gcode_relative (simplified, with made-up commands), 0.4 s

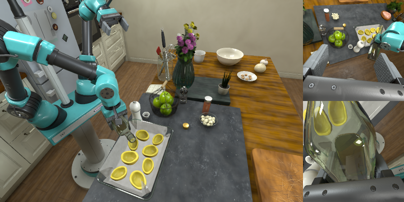R 564 -19 119, 7 -2 -100, -34 -94 0, 62. L 374 244 425, 83 -16 -53, -13 -99 9, 94. Camera 1002 -302 674, -47 58 -66, 80 60 -5

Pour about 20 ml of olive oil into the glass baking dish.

T1 G91 G1 X-3.3 Y1.0 Z-7.7 A1.0 B3.0 C0.0 S51.6
